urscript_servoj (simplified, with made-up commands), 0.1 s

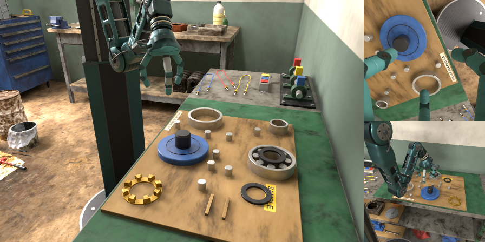R joints -32 6 140 -23 -110 -160, 359 123 224, 0 0 -100, -100 6 0, 92, tips 0 -55 153, 47 27 153, -47 27 153. Torso joints 807. Base. Camera 1131 -70 502, -85 27 -46, 31 95 -1
servoj([-0.5520, 0.1061, 2.4483, -0.4065, -1.9234, -2.7975])
rq_move(96)
set_thumb([0.000, -0.055, 0.153])
set_index([0.047, 0.027, 0.153])
set_middle([-0.047, 0.027, 0.153])
set_torso([0.807])
set_base([0.000, 0.000, 0.0000])

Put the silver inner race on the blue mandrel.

servoj([-0.6457, 0.1565, 2.3698, -0.4013, -1.8968, -2.7871])
set_thumb([0.000, -0.054, 0.153])
